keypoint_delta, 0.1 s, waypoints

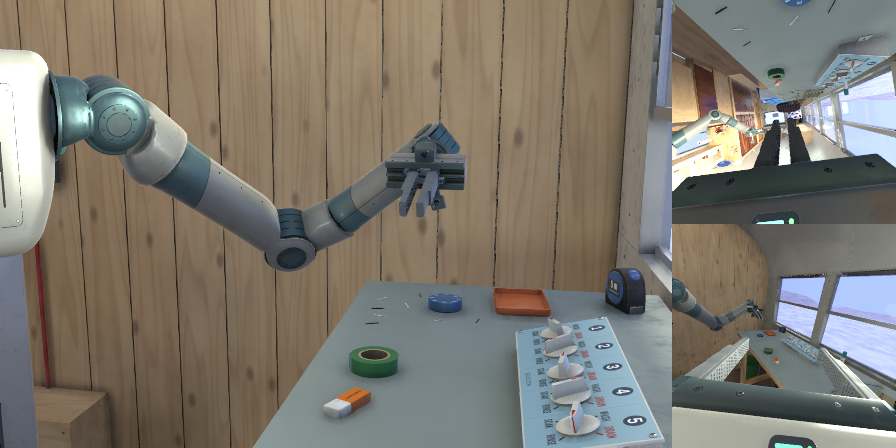R -279 80 505, 76 7 65, 65 -1 -76, 128. L 114 173 1074, -25 27 -93, 96 0 -26, 14. Camera 351, 0 18 98, 100 0 0

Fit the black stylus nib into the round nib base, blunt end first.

R500500500500500500500500500 L551557529484522510486522516
